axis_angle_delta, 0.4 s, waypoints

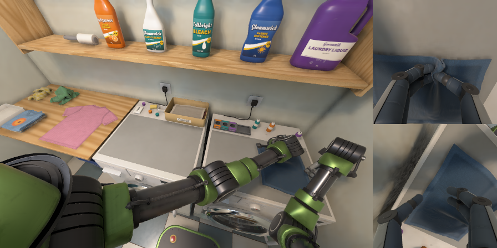R 554 -495 74, 0 0 -100, -65 76 0, 46, tips 0 -32 146, 12 31 147, -12 31 147. L 592 -303 24, 0 -3 -100, 100 1 0, 0, tips 0 6 141, 12 -9 144, -12 -9 144. Base. Camera 112 18 706, 66 19 -73, 27 -96 0

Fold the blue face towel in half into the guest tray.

right position: 0.2 2.1 0.1; rotation: 0.02 0.01 1.00 2.3; gripper: 4.6; thumb: 0.0 -0.1 0.0; index: 0.0 0.0 0.0; middle: 0.0 0.0 0.0
left position: 0.0 1.9 0.7; rotation: 0.99 0.12 0.10 0.1; thumb: 0.0 -2.2 -1.4; index: 0.0 1.9 -1.0; middle: 0.0 2.0 -1.0
base: 0.0 0.0 0.0
